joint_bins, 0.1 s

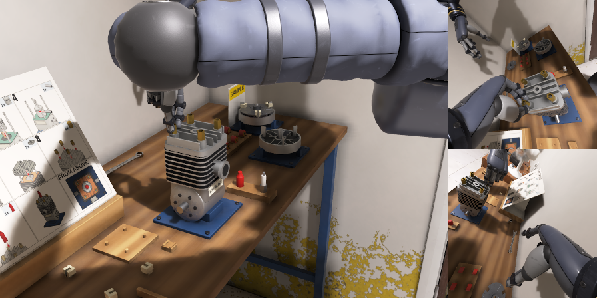R joints 107 57 -112 75 130 -61 -54, 601 -326 1092, 0 0 -100, 48 88 0, 96, tips 15 -12 123, 24 104 125, 7 106 125, -10 40 66, -21 39 59. L joints 92 29 -100 94 109 -47 -31, 508 -2 1018, 0 0 -100, -5 100 0, 6, tips 15 -36 124, 24 -58 125, 6 -55 125, -10 -43 56, -22 -42 51. Torso joints 753. Base. Camera 176 841 1380, 24 -88 -42, -97 -25 -1

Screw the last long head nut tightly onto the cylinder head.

129 128 128 128 128 127 128 255 128 128 128 128 128 128 128 128 128 128 128 128 128 128 128 122 116 139 106 142 96 80 0 128 128 128 128 128 128 128 128 128 128 128 128 128 128 128 127 128 128 128
